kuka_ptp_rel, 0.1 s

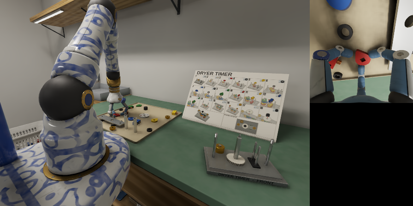R joints -25 37 15 105 -14 40 -90, 427 277 2, 0 0 -100, -75 66 0, 40, tips 0 -30 132, 23 14 131, -23 13 131. Torso joints 522. Base. Camera -95 -360 320, 79 54 -29, 57 -82 0

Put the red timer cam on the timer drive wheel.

PTP_REL {A1 -0.01, A2 -0.07, A3 -0.02, A4 0.09, A5 -0.05, A6 -0.08, A7 0.00}
GRIP(23.5)
SET_index({index_x -1.5, index_y -0.9, index_z -0.3})
